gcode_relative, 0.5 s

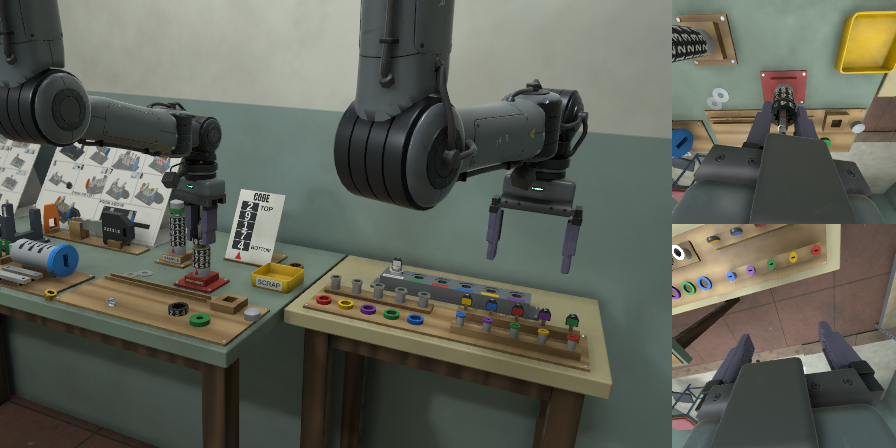R 394 -345 993, 0 0 -100, 0 -100 0, 94. L 419 285 906, 0 0 -100, -14 -99 0, 34. Base. Camera -416 -399 1244, 87 40 -27, 43 -90 5

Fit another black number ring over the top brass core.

T2 G91 G1 X-0.1 Y-0.1 Z-8.1 A0.0 B0.0 C0.0 S43.9
